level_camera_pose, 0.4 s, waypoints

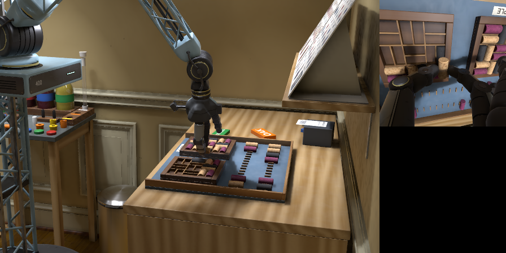R 52 528 1627, 6 98 18, 25 -19 95, 15, tips 0 -20 176, 30 111 168, 0 19 178, -30 113 166. Camera 616, 0 27 96, 100 -1 0
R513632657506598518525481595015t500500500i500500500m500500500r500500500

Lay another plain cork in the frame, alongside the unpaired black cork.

R507636653504598520525479595001t500503499i500500499m500495499r500497502
